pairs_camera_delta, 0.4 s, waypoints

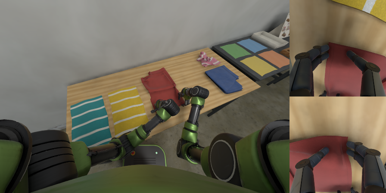R 312 41 819, 0 53 85, 39 78 -49, 44, tips 0 -31 145, 12 30 147, -12 30 147. L 112 127 764, 0 53 85, -49 -74 46, 44, tips 0 31 146, 12 -30 147, -12 -30 146. Base. Head 0 57. Camera 1530, 0 -54 -84

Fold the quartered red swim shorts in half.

R: position x=+0 y=-1 z=+3 rotation rx=-0.1 ry=-0.1 rz=+0.0 grip=-19 thumb thumb_x=+0 thumb_y=+14 thumb_z=-3 index index_x=+0 index_y=-11 index_z=-2 middle middle_x=+0 middle_y=-11 middle_z=-2 | L: position x=-1 y=-1 z=+2 rotation rx=-0.3 ry=+0.0 rz=+0.0 grip=-19 thumb thumb_x=+0 thumb_y=-13 thumb_z=-3 index index_x=+0 index_y=+11 index_z=-2 middle middle_x=+0 middle_y=+11 middle_z=-2 | base forward=+0 left=+0 turn_left=+0.0
